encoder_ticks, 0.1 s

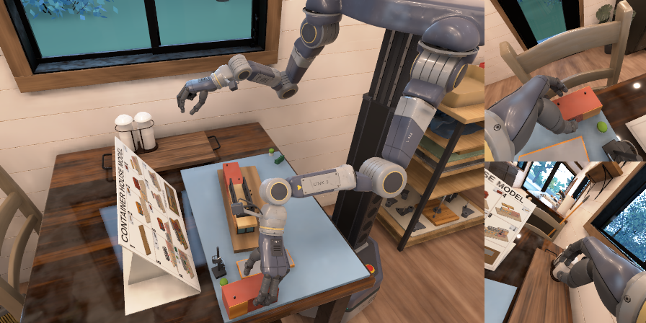R joints 85 32 -79 114 4 -60 33, 521 -369 246, 42 -15 -90, 83 -34 44, 18, tips 15 30 125, 24 64 126, 6 63 126, -10 40 66, -21 39 59. L joints 10 38 -34 56 -20 -74 109, 653 241 77, 39 -9 -92, -22 -97 0, 67, tips 15 -5 124, 24 -88 125, 6 -87 125, -10 -41 66, -21 -39 59. Torso joints 638. Base. Camera 919 585 787, -44 -66 -61, -84 55 1
3016,2408,1149,3340,2090,1370,2422,18,15,30,125,24,64,126,6,63,126,-10,40,66,-21,39,59,2163,2483,1656,2684,1819,1208,3292,67,15,-5,124,24,-88,125,6,-87,125,-10,-41,66,-21,-39,59,638,0,0,2048

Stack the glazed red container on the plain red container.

3015,2408,1149,3340,2090,1369,2422,18,15,30,125,24,64,126,6,64,126,-10,41,66,-21,40,59,2150,2494,1659,2643,1818,1230,3310,58,15,-8,124,24,-86,125,6,-86,125,-10,-41,65,-21,-39,59,638,0,0,2048
